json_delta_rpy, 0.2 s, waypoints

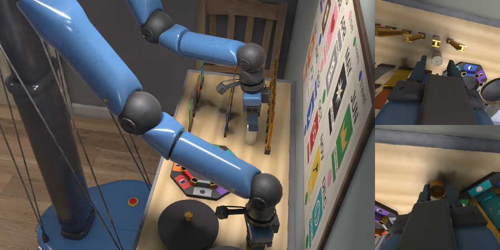R 600 -374 28, 0 0 -100, 25 -97 0, 39. L 566 1 108, 14 0 -99, 0 -100 0, 54. Base. Camera 544 -963 989, -13 71 -69, 98 18 0

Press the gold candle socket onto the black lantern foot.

{"right": {"position": {"x": 0.2, "y": -0.1, "z": 0.6}, "grip": 0.31}, "left": {"position": {"x": 0.0, "y": 0.0, "z": 0.1}}, "base": {"forward": 0.2, "left": -0.1, "turn_left": 0.0}}
